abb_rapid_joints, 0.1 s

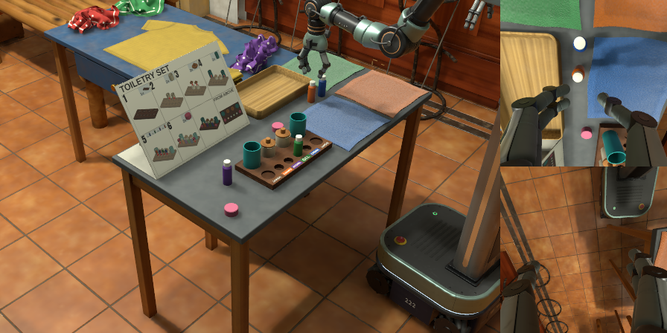R joints -38 79 125 58 -66 -52, 294 -399 204, 0 0 -100, 0 100 0, 126, tips 0 -75 146, 12 74 147, -12 74 147. L joints 19 5 77 5 -97 4, 522 273 133, 0 0 -100, -100 -9 0, 40, tips 0 29 145, 12 -28 147, -12 -28 147. Torso joints 862. Base. Camera -703 1699 1117, 59 -54 -60, -67 -74 1
T_ROB_R: MoveAbsJ [-37.7,78.7,125.1,58.4,-65.7,-51.8], vmax, fine, tool0;
T_ROB_R: g_MoveTo 126.1;
T_ROB_R: Set_thumb [0.0,-74.9,145.6];
T_ROB_R: Set_index [11.5,73.6,146.7];
T_ROB_R: Set_middle [-11.5,73.6,146.7];
T_ROB_L: MoveAbsJ [19.4,5.0,77.4,4.8,-96.9,4.0], vmax, fine, tool0;
T_ROB_L: g_MoveTo 39.9;
T_ROB_L: Set_thumb [0.0,29.1,145.4];
T_ROB_L: Set_index [11.5,-27.9,146.6];
T_ROB_L: Set_middle [-11.5,-27.8,146.6];
Set_torso [862.0];
Set_base [0.0,0.0,0.0];

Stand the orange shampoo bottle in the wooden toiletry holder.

T_ROB_R: MoveAbsJ [-37.8,78.8,125.2,58.4,-65.6,-51.7], vmax, fine, tool0;
T_ROB_L: MoveAbsJ [21.0,3.0,73.3,2.8,-94.3,4.3], vmax, fine, tool0;
T_ROB_L: g_MoveTo 40.0;
T_ROB_L: Set_thumb [0.0,29.2,145.4];
T_ROB_L: Set_index [11.5,-28.1,146.5];
T_ROB_L: Set_middle [-11.5,-27.9,146.6];
